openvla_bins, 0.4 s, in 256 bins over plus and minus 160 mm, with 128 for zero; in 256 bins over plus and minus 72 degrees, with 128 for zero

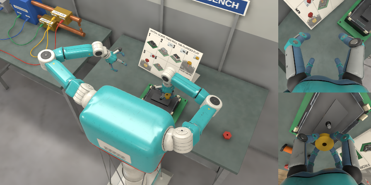R 177 15 1678, 4 54 84, 59 -69 42, 39, tips 0 -26 123, 26 0 123, 0 26 123, -27 0 123. L -126 -195 1728, 55 29 78, 73 29 -62, 94, tips 0 53 124, 54 0 123, 0 -54 123, -54 0 123. Base. Camera 1522, -4 -57 -82

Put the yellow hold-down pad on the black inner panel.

122 127 132 126 130 128 49 128 128 128 128 128 128 128 128 128 128 128 128 128 128 128 128 128 128 190 128 128 128 128 128 128 128 128 128 128 128 128 128 128 128
